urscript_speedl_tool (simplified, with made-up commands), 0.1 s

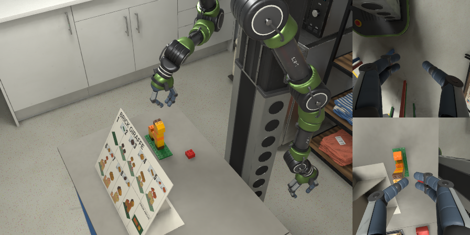R -63 956 1121, 4 100 6, 90 -6 43, 12, tips 0 -14 144, 12 14 146, -12 15 145. L 517 1301 929, 2 100 0, 98 -2 20, 46, tips 0 32 145, 12 -31 147, -12 -31 147. Base. Camera 1985, -1 68 73, 100 2 0

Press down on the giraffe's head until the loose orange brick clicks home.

right: speedl(in_tool([-0.040, -0.091, 0.060, 0.13, -0.07, -0.06]), a=5)
right: rq_move(250)
right: set_thumb([0.000, 0.010, 0.000])
right: set_index([0.000, -0.016, -0.002])
right: set_middle([0.000, 0.000, 0.000])
left: speedl(in_tool([-0.004, -0.002, 0.000, 0.00, 0.00, 0.00]), a=5)
left: rq_move(162)
left: set_thumb([0.000, 0.000, 0.000])
left: set_index([0.000, 0.000, 0.000])
left: set_middle([0.000, 0.000, 0.000])
set_base([0.000, 0.000, 0.00])
